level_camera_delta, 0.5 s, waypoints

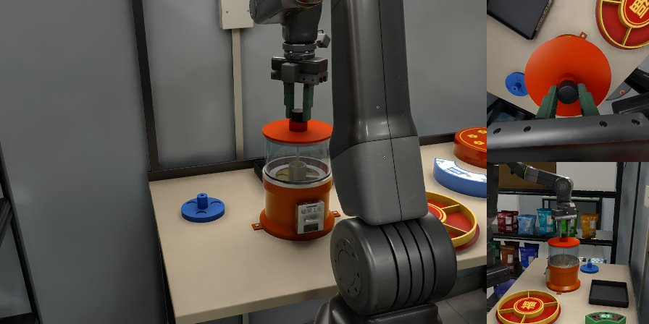R 110 299 989, 0 100 0, 80 0 -60, 31. Camera 1364, -1 38 92, 100 3 0

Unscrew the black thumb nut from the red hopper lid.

R501500500500421500515
